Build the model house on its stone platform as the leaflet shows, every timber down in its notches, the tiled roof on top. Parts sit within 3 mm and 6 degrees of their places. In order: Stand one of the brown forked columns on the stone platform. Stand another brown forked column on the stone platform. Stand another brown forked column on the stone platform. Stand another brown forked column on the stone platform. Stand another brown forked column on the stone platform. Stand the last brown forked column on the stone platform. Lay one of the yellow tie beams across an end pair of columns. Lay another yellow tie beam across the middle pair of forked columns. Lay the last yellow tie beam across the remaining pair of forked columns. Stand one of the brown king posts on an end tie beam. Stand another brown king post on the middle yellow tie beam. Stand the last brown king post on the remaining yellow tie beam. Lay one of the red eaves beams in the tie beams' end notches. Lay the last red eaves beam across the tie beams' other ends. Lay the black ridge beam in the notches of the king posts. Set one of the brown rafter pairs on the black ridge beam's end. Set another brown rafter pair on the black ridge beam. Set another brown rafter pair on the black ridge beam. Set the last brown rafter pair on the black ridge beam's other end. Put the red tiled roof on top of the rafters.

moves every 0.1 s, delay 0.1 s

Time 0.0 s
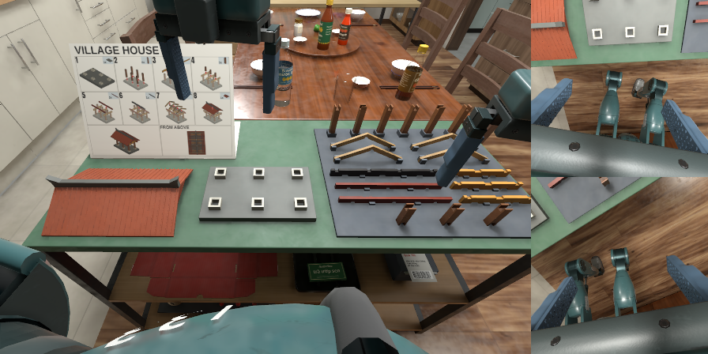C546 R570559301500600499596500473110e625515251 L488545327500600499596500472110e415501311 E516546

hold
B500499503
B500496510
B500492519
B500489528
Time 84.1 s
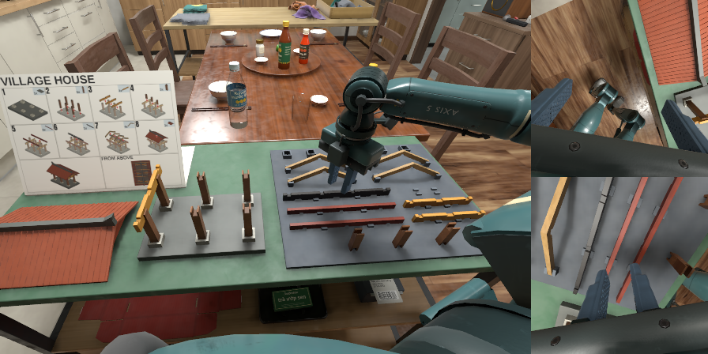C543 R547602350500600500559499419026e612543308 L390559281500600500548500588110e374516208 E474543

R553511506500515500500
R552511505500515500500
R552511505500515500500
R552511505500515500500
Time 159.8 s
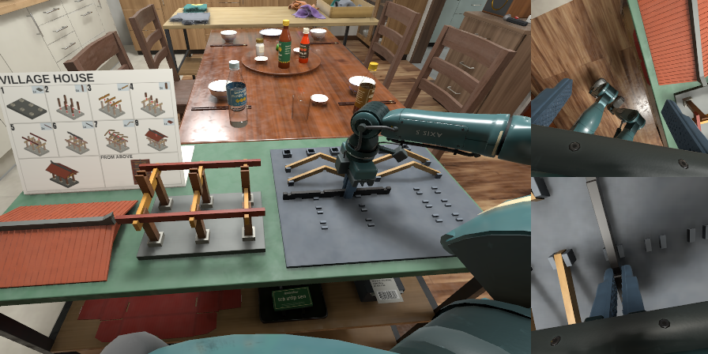C543 R554623363501600499509499400008e606549313 L390558281500600500548500588110e374516209 E474543

hold
R500498500
R500490500
R500480500
R500470500e503489498
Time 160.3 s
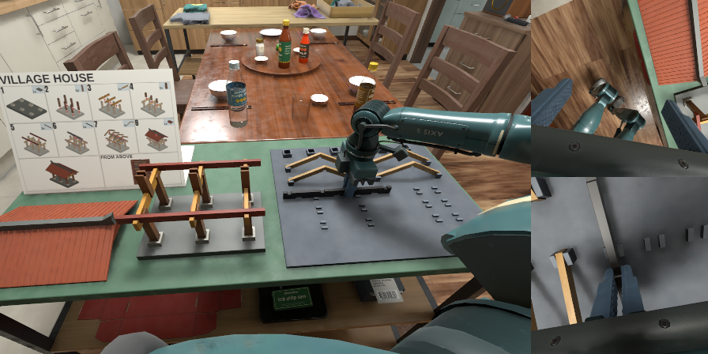C543 R554620363501600499509499400007e607548313 L390558281500600500548500588110e374516209 E474543

R500464499
R501465499
R500470500
R500477501
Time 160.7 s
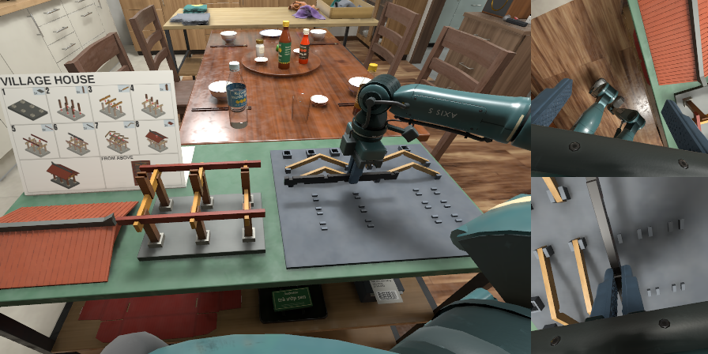C543 R554606363501600499509499400007e608545312 L390559281500600500548500588110e374517209 E474543

R500484500
R500492500
hold
R500500500
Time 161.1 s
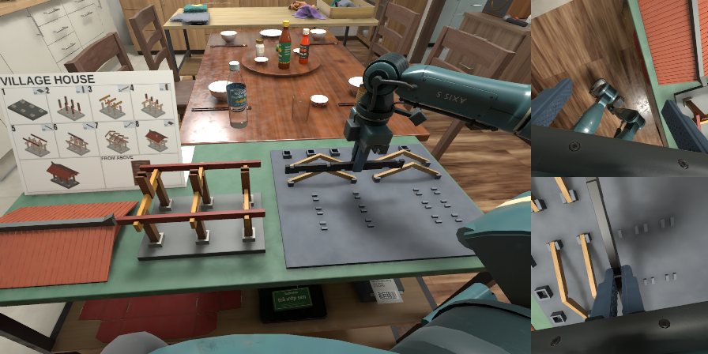C543 R554600363501600499509499400007e608544312 L390559281500600500548500588110e374516209 E474543

hold
R499499500
R493493498
R486485496
R476476494
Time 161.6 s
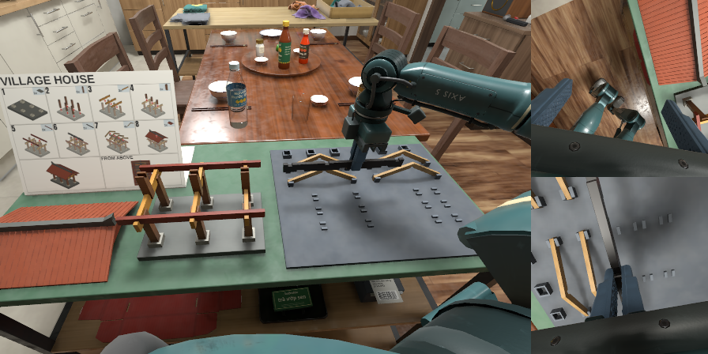C543 R551597363501600499509499400007e607544313 L390559281500600500548500588110e374516209 E474543

R467470491
R461470489
R457472489
R454475488
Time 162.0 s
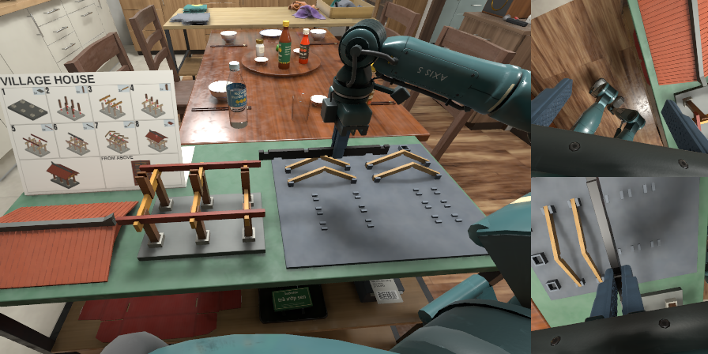C543 R534584358501600499509499400007e598543322 L390559281500600500548500588110e374516209 E474543

R452478488e467493523
R452484488e465492522
R453490488
R451496487e462492516
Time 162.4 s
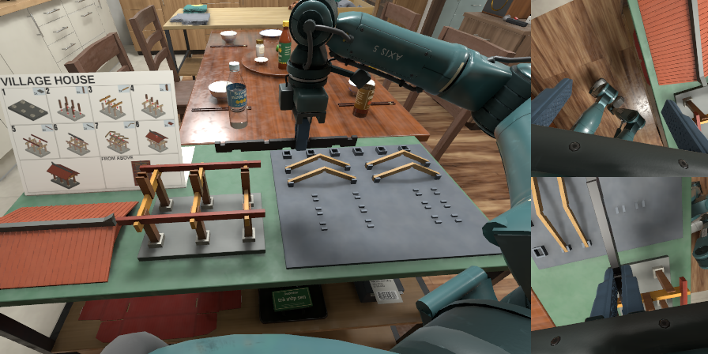C543 R513577353501600499508499400007e582540331 L390559281500600500548500588110e374517209 E474543

R449499487e461488514
R447500487e458490512
R448500487e454496510
R451502487
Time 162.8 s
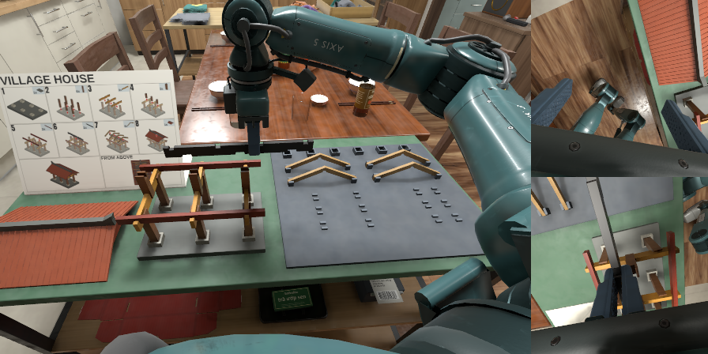C543 R490576347501600499508499400007e562536337 L390559281500600500548500588110e374516209 E474543

R455506488
R465508491
R475507494
R487504497
